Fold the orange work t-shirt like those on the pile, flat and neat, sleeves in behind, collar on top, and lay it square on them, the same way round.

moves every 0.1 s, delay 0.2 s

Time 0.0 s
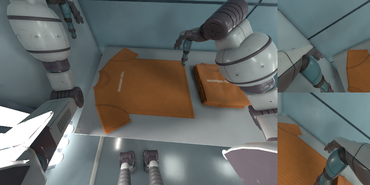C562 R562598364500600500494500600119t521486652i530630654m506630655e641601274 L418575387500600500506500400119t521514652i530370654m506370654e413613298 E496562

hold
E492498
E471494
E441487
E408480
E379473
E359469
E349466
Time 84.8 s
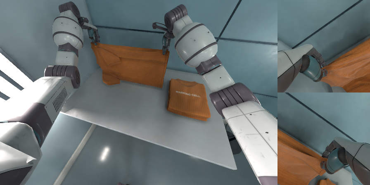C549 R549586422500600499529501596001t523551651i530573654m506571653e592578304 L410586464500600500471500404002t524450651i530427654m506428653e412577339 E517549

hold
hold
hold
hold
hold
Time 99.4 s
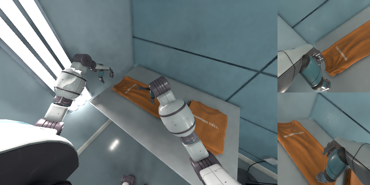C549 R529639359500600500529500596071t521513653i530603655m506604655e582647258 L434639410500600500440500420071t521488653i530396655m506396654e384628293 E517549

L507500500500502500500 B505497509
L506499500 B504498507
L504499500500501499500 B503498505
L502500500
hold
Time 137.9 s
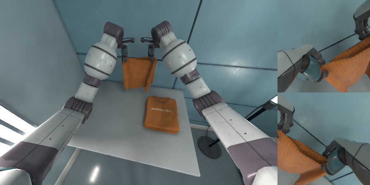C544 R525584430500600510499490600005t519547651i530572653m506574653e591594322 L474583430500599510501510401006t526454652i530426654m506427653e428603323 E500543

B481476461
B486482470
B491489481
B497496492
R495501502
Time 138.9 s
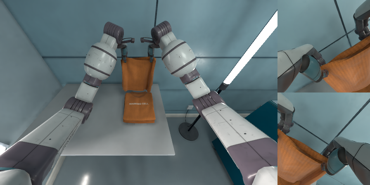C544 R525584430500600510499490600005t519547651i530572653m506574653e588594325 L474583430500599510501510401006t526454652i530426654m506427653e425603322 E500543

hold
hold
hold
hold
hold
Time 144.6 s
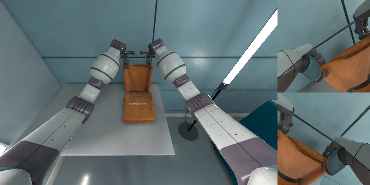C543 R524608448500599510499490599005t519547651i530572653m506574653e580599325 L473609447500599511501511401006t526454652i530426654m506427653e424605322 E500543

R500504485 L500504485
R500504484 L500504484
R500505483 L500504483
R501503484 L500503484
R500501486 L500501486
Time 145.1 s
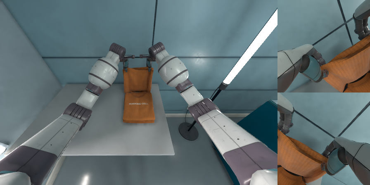C543 R524611438500599510499490599005t519547651i530572653m506574653e585605320 L473611437500599511501511401006t526454652i530426654m506427653e421611317 E500543

R500502488 L500502488
R500502489 L500502489
R500500490 L500501491
R500500492 L500500492e495501497
R500500494 L500500493e495500498
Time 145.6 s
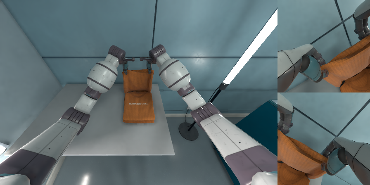C543 R524612432500599510499490599005t519547651i530572653m506574653e588608317 L473612432500599511501511401006t526454652i530426654m506427653e418614314 E500543

R501500496 L500499495
R501501497
hold
hold
hold
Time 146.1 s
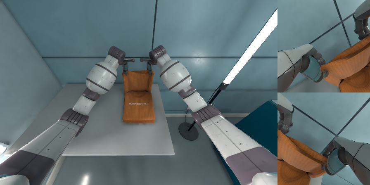C543 R525612430500599510499490599005t519547651i530572653m506574653e589609316 L473612430500599510501510401006t526454652i530426654m506427653e417615313 E500543

R499499500
hold
hold
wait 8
R500501499 L500501498
R500502497 L500503497
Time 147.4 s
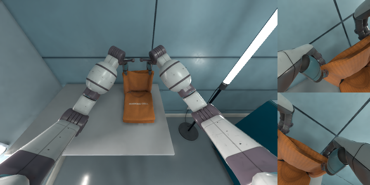C543 R524612430500600510499490600005t519547651i530572653m506574653e589609316 L473612430500599510501510401006t526454652i530426654m506427653e417615313 E500543

R500503495 L499504495
R500504494 L500504494
R500506493 L500506493
R500508492 L500508492
R500508491 L500508491
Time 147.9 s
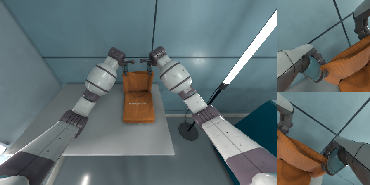C543 R525615427500599510499490599005t519547651i530572653m506574653e590611315 L473615427500599510501510401006t526454652i530426654m506427653e416617311 E500543

R500508490 L500508490
R500511489 L500510488
R501513487 L500512487
R501512486 L500512486
R500513485 L500513485
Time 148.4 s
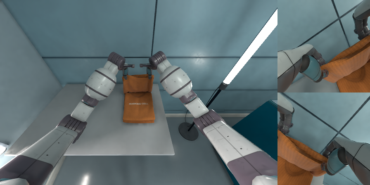C543 R525620421500599510499490599005t519547651i530572653m506574653e592616310 L473620421500599510501510401006t526454652i530426654m506427653e414622306 E500543

R500514485e509508489 L500514485
R500514485 L500514485
R500513486500500500500 L500513485
R500514485 L500514485
R500515485501500500500 L500514485501501500500
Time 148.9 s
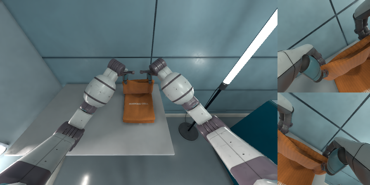C543 R525628414500599511499489599005t519547651i530572653m506574653e596621304 L473628413500599510501510401006t526454652i530426654m506427653e411628299 E500543

R500513485 L500514485
R500514485 L500514485500500500500
R501513485 L500513485
R501515485500500500500 L500514485500500500500
R500514485501500500500 L500514486501500500500
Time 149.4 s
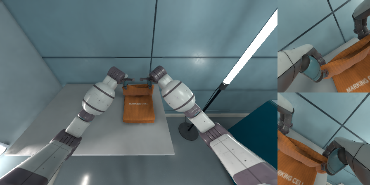C543 R525635405500599512499488599005t519547651i530572653m506574653e599627297 L473635405500599511501511401006t526453652i530426654m506427653e408633291 E500543

R500514485 L500513485e491507485
R500514485501500500500 L500514485501500500500
R500514486501500500500 L499514485501500500500
R500515485501500500500 L500515485501500500500
R501514485502500500500 L501514485502501500500
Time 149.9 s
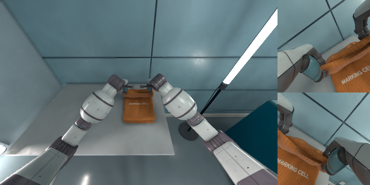C543 R525642398500599514499486599005t519547651i530572653m506574653e603632289 L473642398500599514501514401006t526453652i530426654m506427653e404638283 E500543

R500514485502500500500 L501514485502501500500
R500514485502500500500 L500514484502500500500
R500514485502500500500e509506484 L499513485502500500500
R500515484502500500500 L499514485502500500500
R501514485502500500500 L501514485502500500500
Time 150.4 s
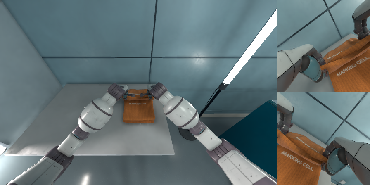C543 R525650391500598518499482598005t519547651i530572653m506574653e606636280 L473650390500598517501517402006t526453652i530426654m506427653e401643273 E500543

R500514484503500500500 L501514484503500500500
R500514485503500500500 L500514484503500500500
R500514484503500500500 L499514484503500500500
R500513484504500500500 L499513484504500500500
R500515483504500500500 L500513484504500500500e492504478
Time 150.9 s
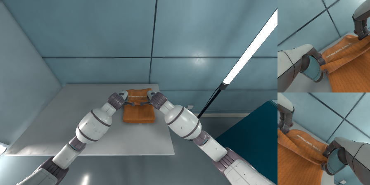C543 R525658382500597524499476597005t519547651i530572653m506574653e609640270 L473658381500597523501523403006t526453652i530426654m506427653e399647262 E500543

R500514484504500500500 L501514484504500500500e492504479
R501512485504501500500 L500512484504500500500
R501512485503500500500 L500512485503501500500
R500509486503500500500e506502484 L500509487503501500500
R500509488503500500500e505501486 L500509488502500500500
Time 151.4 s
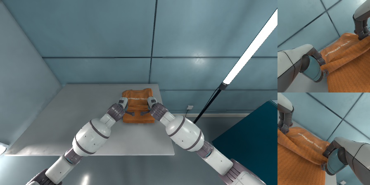C543 R525664374500596530499470596005t519547651i530572653m506574653e612643259 L473664373500596530501530404006t526453652i530426654m506427653e395649250 E500543

R500509489e504502488 L500508489502500500500
R500507490501500500500 L500507490502500500500
R500505492 L500505492
R500504493501500500500 L500504493501500500500
R500504495501500500500 L500503495
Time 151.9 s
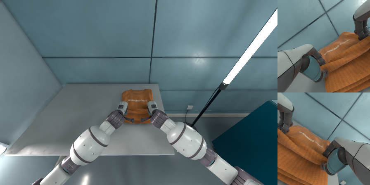C543 R525668369500594533499467594005t519547651i530572653m506574653e614644253 L473668368500594533501533406006t526453652i530426654m506427653e394650243 E500543

R500503496 L500503496
R501501498
hold
hold
hold
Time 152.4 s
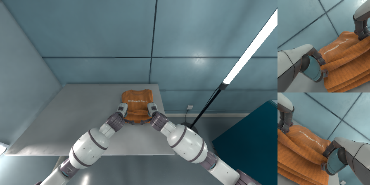C543 R525669367500594534498466594005t519547651i530572653m506574653e615645251 L473669367500594534501534406006t526453652i530426654m506427653e394650241 E500543

hold
R500500498501501500500 L500500499500500501500
R501500496 L501501498
R501501495500501501500 L502501496
R502500495500501500500 L502500496501501500500
R502501494500501500500 L502500496
R501501495500501500500 L501500496
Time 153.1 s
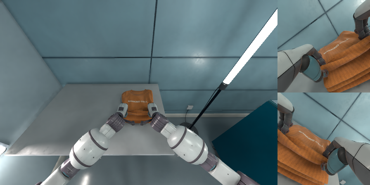C543 R526669366500594534500466594005t519547651i530572653m506574653e614645249 L474669365499594534500534406006t526453652i530426654m506427653e394651240 E500543

R501500496500501500500 L501501497500501500500
R501500497 L501501498
R501500498
L501500499
hold
